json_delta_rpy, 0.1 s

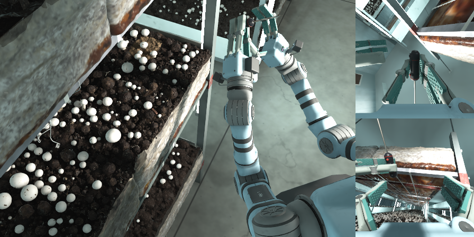R 579 20 1435, 33 59 74, 76 -63 16, 120. L 527 83 1483, 83 -36 42, 2 78 63, 20. Camera -166 501 2116, 58 -20 -79, -33 -94 0

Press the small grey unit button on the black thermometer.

{"right": {"position": {"x": -0.1, "y": -0.8, "z": -0.9}}, "left": {"grip": 0.10}}
